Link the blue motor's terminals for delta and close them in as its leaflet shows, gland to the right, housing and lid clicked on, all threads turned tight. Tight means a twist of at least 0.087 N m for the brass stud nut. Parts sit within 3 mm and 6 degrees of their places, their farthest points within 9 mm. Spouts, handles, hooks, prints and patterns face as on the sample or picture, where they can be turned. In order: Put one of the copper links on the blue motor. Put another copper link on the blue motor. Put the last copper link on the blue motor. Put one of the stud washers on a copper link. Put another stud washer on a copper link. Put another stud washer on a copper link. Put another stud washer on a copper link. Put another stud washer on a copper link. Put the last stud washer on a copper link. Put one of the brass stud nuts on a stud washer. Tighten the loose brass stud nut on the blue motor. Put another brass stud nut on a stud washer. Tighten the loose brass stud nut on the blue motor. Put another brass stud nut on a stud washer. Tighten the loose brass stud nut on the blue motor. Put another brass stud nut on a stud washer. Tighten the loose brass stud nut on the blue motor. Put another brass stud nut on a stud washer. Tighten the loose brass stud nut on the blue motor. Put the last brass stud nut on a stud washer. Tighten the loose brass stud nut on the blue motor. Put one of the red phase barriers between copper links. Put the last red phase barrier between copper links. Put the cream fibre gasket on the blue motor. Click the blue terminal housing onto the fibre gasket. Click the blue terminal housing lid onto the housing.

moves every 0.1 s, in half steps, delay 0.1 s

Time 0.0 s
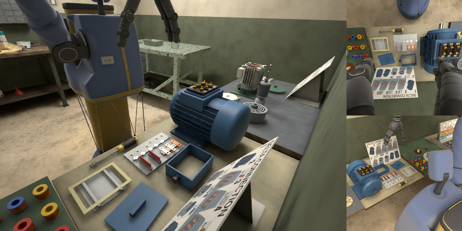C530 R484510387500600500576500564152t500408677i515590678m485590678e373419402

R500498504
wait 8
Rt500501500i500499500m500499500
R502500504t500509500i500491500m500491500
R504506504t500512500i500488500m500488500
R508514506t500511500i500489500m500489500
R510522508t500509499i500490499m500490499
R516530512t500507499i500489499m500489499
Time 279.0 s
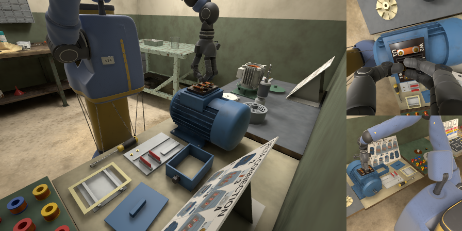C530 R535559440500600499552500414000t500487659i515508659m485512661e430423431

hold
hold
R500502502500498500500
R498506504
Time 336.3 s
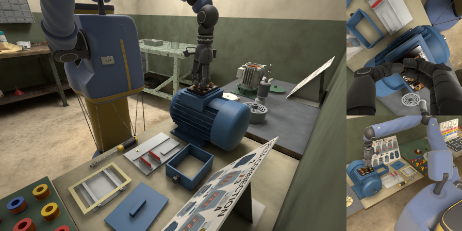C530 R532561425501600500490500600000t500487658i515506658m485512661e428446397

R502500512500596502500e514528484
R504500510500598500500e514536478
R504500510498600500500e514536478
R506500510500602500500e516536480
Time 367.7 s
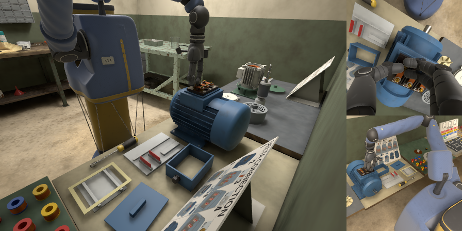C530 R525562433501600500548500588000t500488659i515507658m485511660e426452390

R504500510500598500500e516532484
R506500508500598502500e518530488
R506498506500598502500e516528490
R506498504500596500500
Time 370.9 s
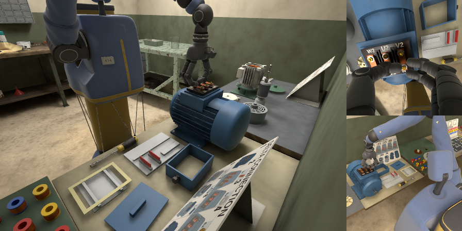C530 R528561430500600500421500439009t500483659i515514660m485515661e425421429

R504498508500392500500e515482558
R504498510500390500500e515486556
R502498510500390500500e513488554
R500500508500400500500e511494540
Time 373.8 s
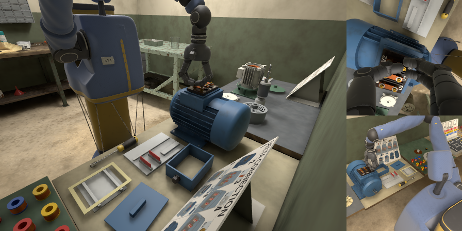C530 R526562430501600500419501559000t500487659i515506658m485512660e424441398

R496500510500594502500
R496500510500590500500e508520486
R498500510500588500500e506512494
R498500512498592502500e510520488
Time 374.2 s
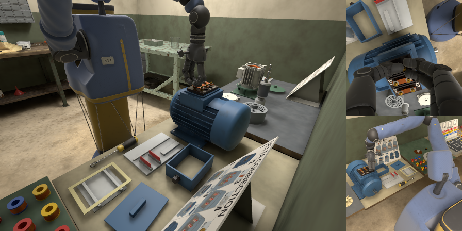C530 R525562431501600500468500595000t500487658i515506658m485512660e424445395

R500500512500594502500e514530482
R502500512500598500500e512532478
R502500512500598500500e514532480
R504500510500598500500e516532482
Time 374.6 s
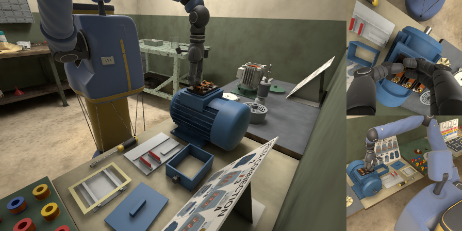C530 R525562432500600500537500593000t500487659i515506658m485512660e426450392

R506500510500598500500e516532484
R506500508500598502500e516532486
R506500506500596502500e516530488
R506500506498590500500e512518494
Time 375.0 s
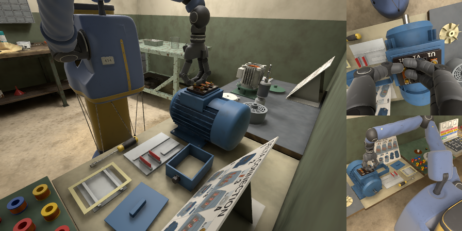C530 R526562434500600500590500544000t500487658i515506658m485512660e428456388

R506500504498574500500e504490510
R504500504500554500500t500503498m500496498e498470522
R502498504500530500500t500501500m500499500e494472520
R500496504500504500500t500499500i500502500m500501500
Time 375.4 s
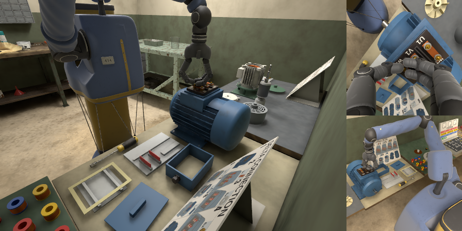C530 R527562434500600500600500490000t500487658i515506658m485512660e429454390

R498494502500474500500t500497500i500503500m500503500e494484512
R496494502500446500500t500496500i500504500m500504500
R496494504500422500500i500506501m500502500e490476514
R494496502500406500500i500506501
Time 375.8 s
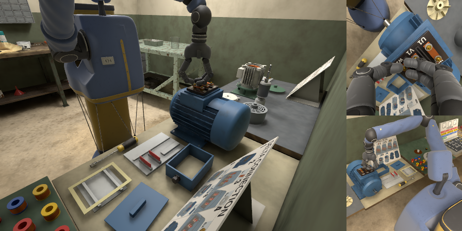C530 R527561434500600500600500506004t500485658i515508658m485515660e428450393

R494496500500402500500i500505501e488470520
R494496498500402500500i500503501
R496496498500400500500e490472522
R498498496500400500500
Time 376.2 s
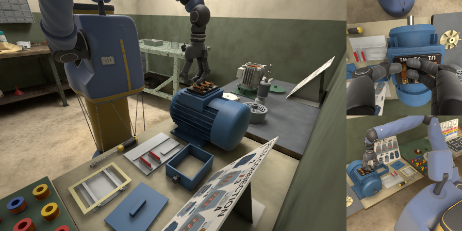C530 R525561433500600499565500576009t500483658i515514659m485516661e425441399

R498498496500402500500e492474524
R498498496502402500500
R500498496500402500500e494472528
R502498496500400498500
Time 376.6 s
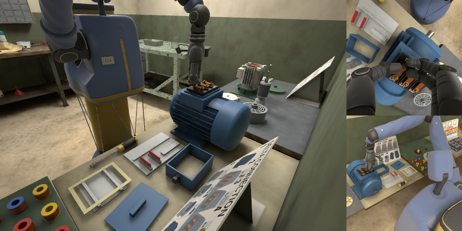C530 R525561432500600500497500600009t500483658i515515659m485516661e423435405

R502496498500400500500e499472534
R502498496500398500500
R504498498500396500500e501474540
R504498498500396500500
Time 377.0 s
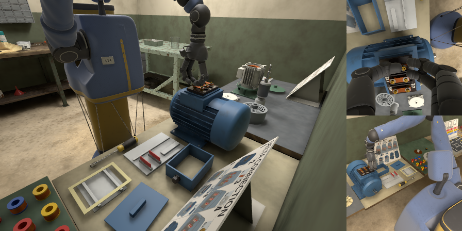C530 R526561431500600500437500577009t500483658i515515659m485516661e423431411

R506496500500398498500e505474544
R508496500500396498500
R508496502500396500500
R508498504500396500500e511482546
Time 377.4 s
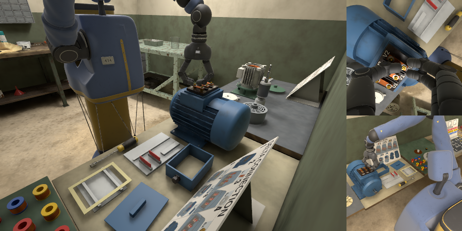C530 R527561430500600500401500510009t500483658i515515659m485516661e423424421

R506498504500396500500e509482550
R506496506500396498500
R506496508500392498500e511482552
R504498508500392500500e515482556
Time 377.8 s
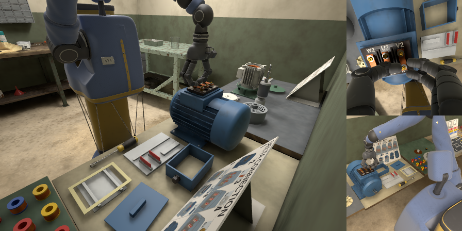C530 R528561430500600500422500437009t500483658i515515659m485516661e425420432

R502498510500390500500e517486556
R502500510500392500500e515490554
R500500508500394500500e513492550
R500500508502410500500e508500520
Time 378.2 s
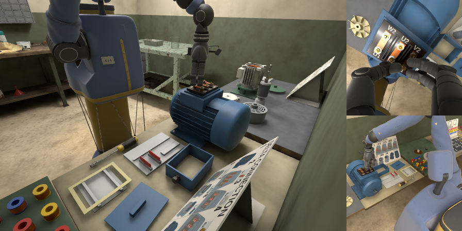C530 R529561432500600499502499400009t500483658i515515659m485516661e428415447

R500500506502436500500t500504500i500497500m500496499e502506484
R500502504500468500500t500505500i500496500m500494499e499510466
Rt500505500
R498500504500502500500t500499500i500496500m500495500e502508480
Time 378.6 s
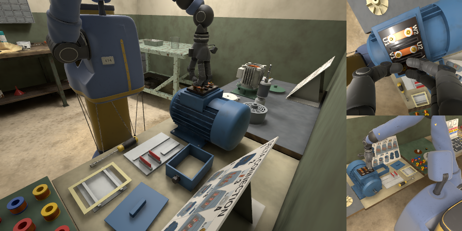C530 R529562432500600500540500408004t500486658i515513660m485513660e428416445

Ri500496501m500501500
R500498502i500496501
Rt500502499i500500499m500498499
R500498504500504500500t500506498i500499498m500495498
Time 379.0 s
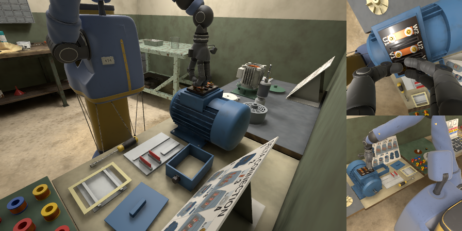C530 R529562433500600500539500408002t500485659i515508660m485512660e427417443

R500498502500522500500t500513493i500494495m500489495e499514462
R502498500500544500500t500519488i500488492m500483490e497528422
R502500498500570500500t500521484i500486491m500479487e496550382
R500500496498592500500t500522484i500489494m500477486e498554388
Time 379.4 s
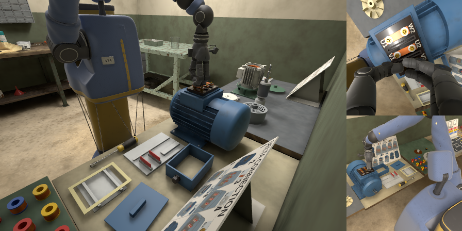C530 R529562432500600500518500402000t500488659i515502655m485513661e426422428

R498500494500604500500t500522484
R498500494500606500500m500476486
R496500496500608500500t500523483i500491494
R494500496500606502500m500475485e501532456
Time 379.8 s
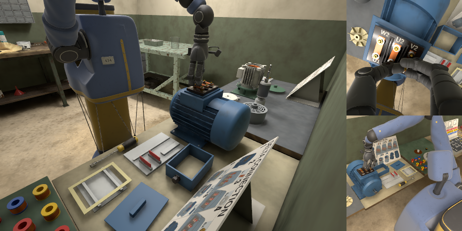C530 R529561431501600500453500411000t500489659i515500655m485513662e425428416

R492502498500604502500
R490502500498602500500
R490502502498602500500
R488502502500602500500e503532462
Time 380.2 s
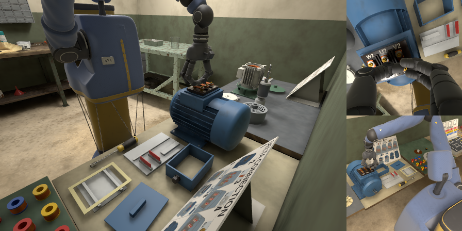C530 R528561430501600500405500469000t500489659i515500656m485513662e424434407

R488502504500604502500e503532464
R490502508500602502500e505534466
R490502510500598500500e506534468
R492502510500598500500e506534468
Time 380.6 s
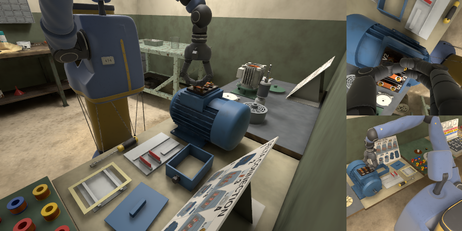C530 R527561430500600500410500543000t500489659i515500656m485513662e424441399

R492502512500598502500e510534472
R494502512500594502500e508520486
R496502514500586502500e508516490
R496502514498572500500e510520488
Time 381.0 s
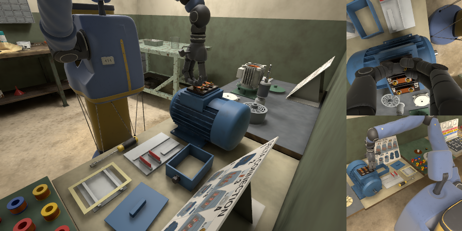C530 R526561431500600500460500592000t500489659i515500656m485513662e424446394

R498502512500556500500e510520488
R498502512500546500500
R500502512500544502500
R500502512500544502500
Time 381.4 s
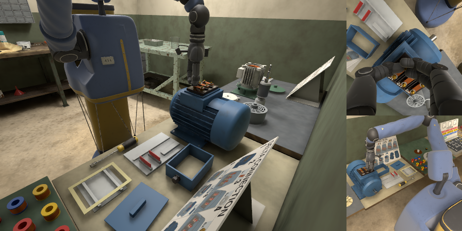C530 R525561431501600500505500600000t500489659i515500656m485513662e425449392

R500502512500544500500
R502502512500544500500e508512494
R502502510500544500500e504490512
R502502510500542500500e504486516
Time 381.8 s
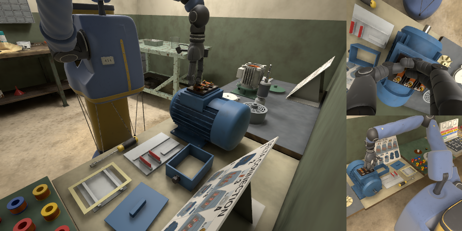C530 R525561432500600500537500593000t500489659i515500656m485513662e426451390

R502502510500544500500e506500506
R504502510500544500500
R504502510500544500500
R504502510500544502500
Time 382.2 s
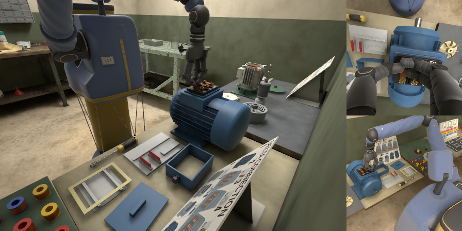C530 R525561433501600500565500576000t500489659i515500656m485513662e426450392

R504502510500544502500e510508500
R504502510500544500500e504488514
R506502508500544500500e504488514
R506502508500544500500
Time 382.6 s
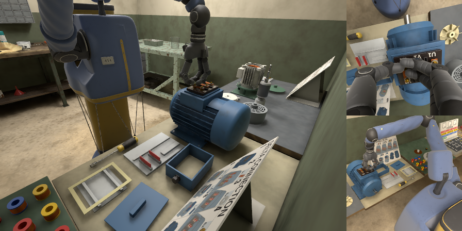C530 R526561433500600500588500547000t500489659i515500656m485513662e427449393

R506502508500544500500i500491494m500474484
R506502506500544500500
R506502506500544500500e508508500
R506504506500544500500e506498506
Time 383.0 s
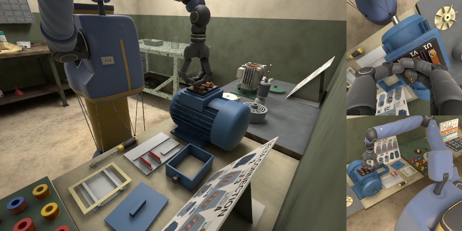C530 R526561434500600500598500520000t500489659i515499656m485513662e428452391

R506504506500544500500
R506504506500534500500
R504502504500516500500
hold
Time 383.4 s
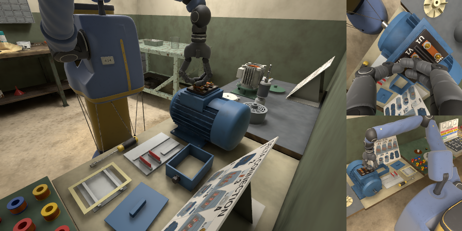C530 R527561434501600500599499490000t500489659i515499656m485513662e428452391

R500498504
hold
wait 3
R502498504500502500500
R502498504500514500500
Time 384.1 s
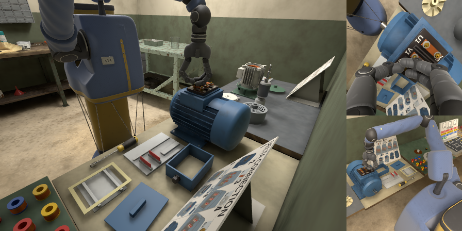C530 R527561434501600500599499488000t500489659i515499656m485513662e428452391

R502498504500526500500
R502498504500520500500
hold
Rt500523483i500490493m500473483
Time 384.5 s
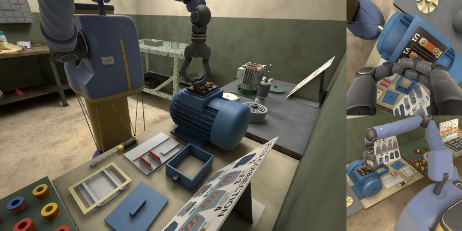C530 R527561434501600500597499476000t500489660i515499656m485513662e428453390

hold
Rt500518488i500493495m500479488
Rt500506496i500497498m500492496
Rt500499500i500501500m500501500
Rt500497500i500502500m500502500
Rt500496500i500504500m500504500
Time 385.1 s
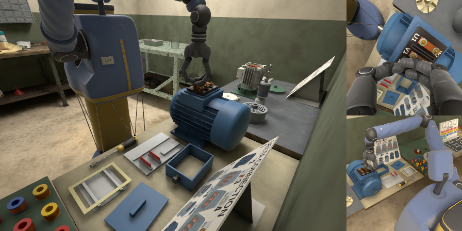C530 R527561434501600500597499476000t500489660i515500657m485513663e428453390

Rt500494499i500511500m500506499
R500498502t500496499i500512502m500502498
Rt500498499i500510503m500499498
Ri500506503
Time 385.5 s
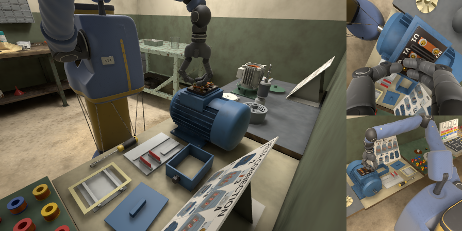C530 R527561434501600500597499475008t500483659i515510657m485518661e428453390

hold
hold
hold
R500492502e500488510
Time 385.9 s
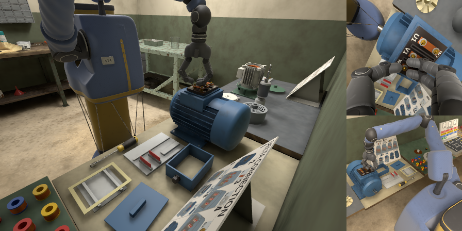C530 R527561434501600500597499475009t500483659i515514660m485516661e428453390

R500484502e496474520
R500470504e490464526
R498460502500496500500t500499500i500502501m500501500e486466524
R496446500500474500500e482462524
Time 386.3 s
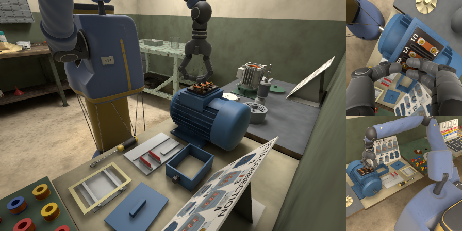C530 R527556434501600500597499477010t500483659i515515660m485516661e426446395

R492438494500448500500i500502500e476456526
R484442486500436500500e466456522
R476458480500438500500
R478488482498460500500m500500499
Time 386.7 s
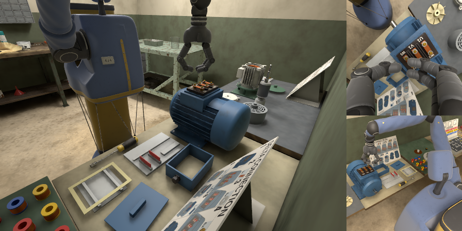C530 R525546431501600500599499513012t500482659i515516660m485517661e420438399

R488516488
R496524498
R500516502
R500506504500500500500
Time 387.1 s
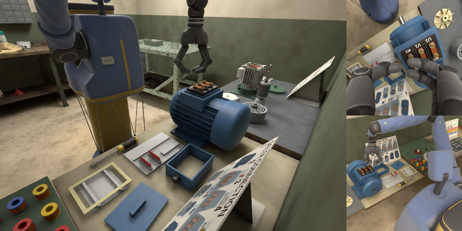C530 R522549429501600499597499524012t500482659i515516660m485516660e417438397

hold
hold
Rm500500501
Rt500491508i500509508m500509508
Rt500470519i500531519m500531519
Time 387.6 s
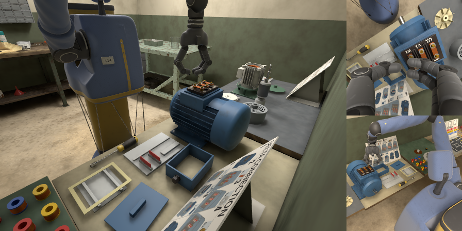C530 R522549429501600500597499525015t500481660i515518662m485518662e417438397

Rt500445520i500551520m500551519
Rt500439511i500559511m500558511
Rt500454500i500541501m500541501
Rt500476495i500527496m500526497
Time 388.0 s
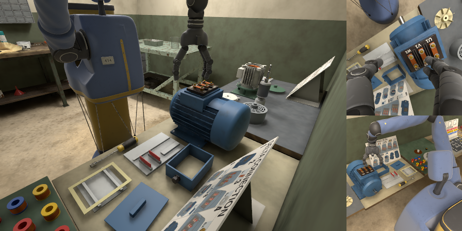C530 R522549429501600500597499525127t500423681i515573682m485572682e417438397

Rt500491497m500513497
hold
Rt500504500i500497500m500497500
R496496500t500512500i500488500m500488500
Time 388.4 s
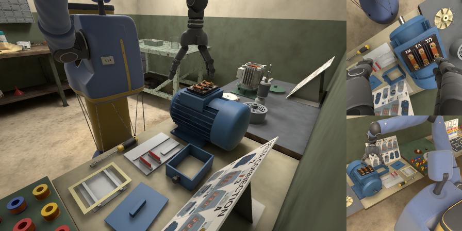C530 R522549429501600500597499525152t500409677i515589678m485589678e417438397

R494492498
R488490492t500510499i500490499m500490499
R484488486t500508499i500490499m500490499
R478488478500498500500t500507500i500489500m500489500e476494492
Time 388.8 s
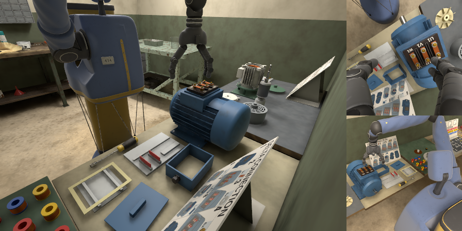C530 R520547427501600500597499525128t500423677i515574678m485574678e414438396

R474488470500494500500t500506500i500488500m500488500
R467492462500492500500t500506500i500488500m500488500
R463496457500490500500t500507500i500488500m500488500
R463502455500488502500t500508500i500488500m500488500e462500481
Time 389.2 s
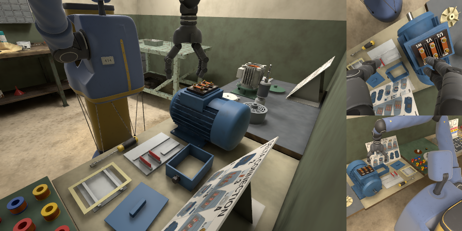C530 R513546418501600500595499530106t500431677i515560678m485560678e406437392

R463506455500488502500t500508500i500488500m500488500e466500485
R465508455498488500500t500509500i500488500m500488500
R465512455498488500500t500509500i500488500m500488500
R465518457500490500500t500510500i500488500m500488500
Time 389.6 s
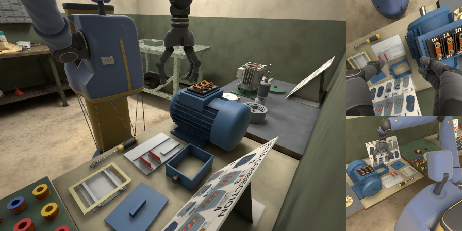C530 R506548409501600500593499538085t500440677i515548678m485548678e399437390

R467522456500490500500t500509500i500488500m500488500
R469526456498488502500t500511500i500488500m500488500e476510480
R469528460498488502500t500512500i500488500m500488500e478508484
R471530464498488500500t500512500i500488500m500488500e478514480
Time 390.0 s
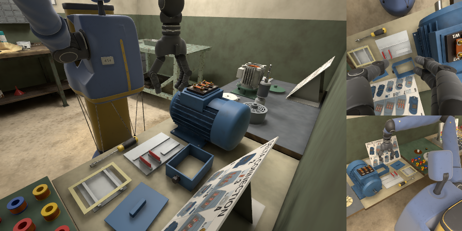C530 R498554398500600500589500546055t500454677i515532678m485532678e391439384

R471534464500488500500t500512500i500488500m500488500e478520474
R473540464500488500500t500512500i500489500m500489500e482522474
R478542468500490500500t500512500i500495500m500494500
R480544470498490500500t500513500i500495500m500495500
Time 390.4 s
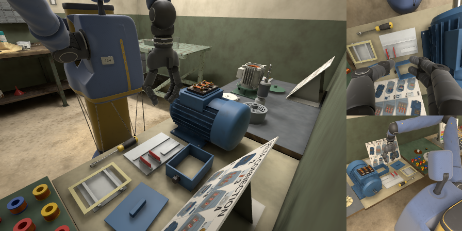C530 R493562391501600500585499553031t500467677i515520678m485520678e388442380

R480548474498488500500t500513500
R482550478498488500500t500504499i500495499m500495499
R482552478500488500500t500514494i500487495m500487495e496526478
R486552480500488500500t500504499i500497499m500498499
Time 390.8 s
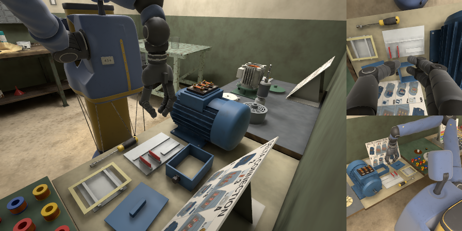C530 R489573385501600500580500560015t500479676i515516678m485516678e385448375

R488552484500488500500t500514496i500492497m500493497e499546466
R490556488498488500500t500496503i500507503m500507503e497564456
R490558488498488500500m500506502e501556462
R492558490500490500500t500493503e506540476
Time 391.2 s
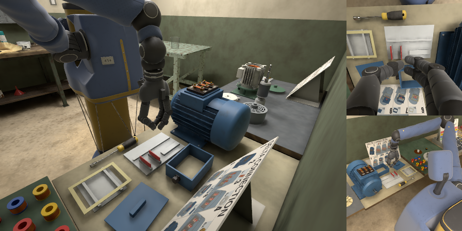C530 R486585381500600500574500567003t500487675i515512677m485512677e385456369

R494556496500490500500
R494558498498490500500
R496556498e508552472
R498552498500496500500e501566464
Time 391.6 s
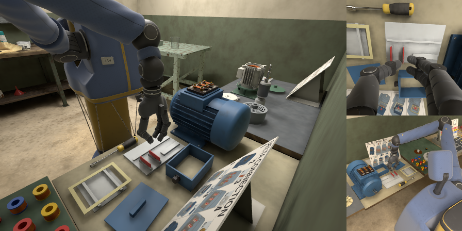C530 R485598379500600499569500572012t500482676i515516678m485517678e387464365

R498544498e502556470
R498534500e506534484
R500524504
R500516506
